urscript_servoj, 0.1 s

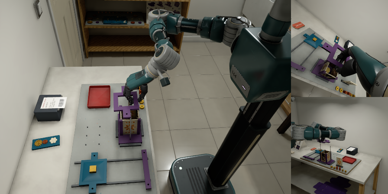R joints 79 40 -82 126 46 -95 86, 487 -54 269, 0 0 -100, 100 -10 0, 13, tips 15 33 124, 24 61 125, 6 62 125, -10 42 56, -22 42 51. Torso joints 785. Base. Camera 609 552 916, -18 -68 -71, -98 20 6
servoj([1.3715, 0.7041, -1.4236, 2.1904, 0.8066, -1.6519, 1.5064])
rq_move(221)
set_thumb([0.015, 0.033, 0.124])
set_index([0.024, 0.061, 0.125])
set_middle([0.006, 0.062, 0.125])
set_ring([-0.010, 0.042, 0.056])
set_little([-0.022, 0.042, 0.051])
set_torso([0.785])
set_base([0.000, 0.000, 0.0000])

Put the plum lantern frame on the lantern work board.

servoj([1.3857, 0.5343, -1.4424, 2.0602, 0.7776, -1.6823, 1.5424])
rq_move(254)
set_thumb([0.017, 0.050, 0.118])
set_index([0.023, 0.053, 0.123])
set_middle([0.006, 0.053, 0.122])
